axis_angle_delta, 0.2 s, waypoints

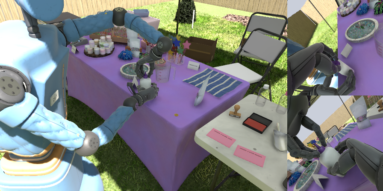R 549 275 58, -14 97 -22, 99 14 0, 57, tips 17 8 124, 27 82 125, 6 81 124, -16 80 121. L 546 283 127, 0 0 -100, 88 -47 0, 18, tips 21 -31 123, 25 -66 124, 6 -65 123, -14 -63 121. Camera 530 -752 685, 0 83 -56, 100 0 0

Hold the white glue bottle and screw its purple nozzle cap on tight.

right position: 0.0 0.0 0.0; rotation: 0.18 0.50 0.85 0.5; gripper: 4.2; thumb: 0.2 2.0 -0.1; index: -0.1 -0.9 -0.1; middle: 0.0 -0.5 -0.1; ring: 0.0 -0.2 0.0
left position: -0.1 0.0 0.0; rotation: -0.01 0.01 -1.00 5.0; gripper: 0.2; thumb: -0.6 -1.5 -0.5; index: -0.1 0.9 -0.3; middle: 0.0 0.3 -0.1; ring: 0.0 -0.1 0.0
